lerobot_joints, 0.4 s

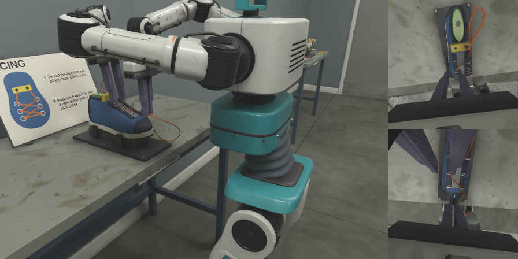R joints 113 -4 -104 87 -65 78 -90, 370 86 996, -3 -2 -100, -8 -100 2, 6. L joints 100 23 -89 78 108 -103 -124, 470 113 1033, -22 0 -98, -2 -100 0, 28. Torso joints 376. Base. Camera -227 812 1301, 46 -81 -37, -86 -50 1
{"right_j1.pos": 112.7, "right_j2.pos": -3.8, "right_j3.pos": -103.7, "right_j4.pos": 87.4, "right_j5.pos": -64.6, "right_j6.pos": 78.2, "right_j7.pos": -90.1, "right_grip.pos": 5, "left_j1.pos": 99.7, "left_j2.pos": 23.1, "left_j3.pos": -89.3, "left_j4.pos": 77.8, "left_j5.pos": 108.1, "left_j6.pos": -103.5, "left_j7.pos": -124.3, "left_grip.pos": 22, "t1.pos": 375.8, "forward.pos": 0.0, "left.pos": 0.0, "turn_left.pos": 0.0}

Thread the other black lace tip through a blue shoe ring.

{"right_j1.pos": 109.9, "right_j2.pos": -7.1, "right_j3.pos": -103.9, "right_j4.pos": 80.8, "right_j5.pos": -64.8, "right_j6.pos": 78.6, "right_j7.pos": -95.8, "right_grip.pos": 0, "left_j1.pos": 99.2, "left_j2.pos": 22.5, "left_j3.pos": -89.5, "left_j4.pos": 77.1, "left_j5.pos": 108.1, "left_j6.pos": -103.5, "left_j7.pos": -124.5, "left_grip.pos": 22, "t1.pos": 376.2, "forward.pos": 0.0, "left.pos": 0.0, "turn_left.pos": 0.0}
